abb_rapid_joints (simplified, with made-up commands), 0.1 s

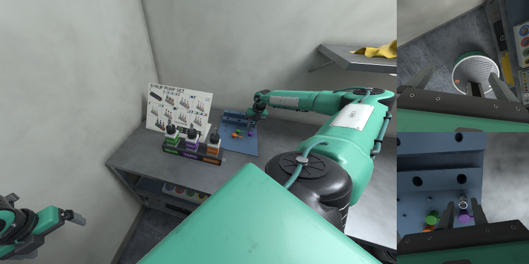R joints 63 95 -86 85 -85 68 37, 394 -736 54, 0 0 -100, -74 -67 0, 33. L joints 54 53 -59 129 73 -103 68, 436 232 119, 0 0 -100, 0 -100 0, 110. Torso joints 673. Base. Head -40 44. Camera 117 -54 628, 55 -46 -70, -64 -77 0
T_ROB_R: MoveAbsJ [63.0,95.1,-85.5,85.0,-85.4,67.5,37.2], v10, fine, tool0;
T_ROB_R: g_MoveTo 33.1;
T_ROB_L: MoveAbsJ [53.5,53.2,-59.3,128.7,73.4,-103.0,67.9], v10, fine, tool0;
T_ROB_L: g_MoveTo 110.0;
Set_torso [673.3];
Set_base [0.0,0.0,0.0];
Set_head [-39.5,44.2];

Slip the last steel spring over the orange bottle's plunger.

T_ROB_R: MoveAbsJ [61.6,93.9,-86.5,84.1,-85.6,65.4,37.4], v150, fine, tool0;
Set_base [0.0,0.1,0.0];
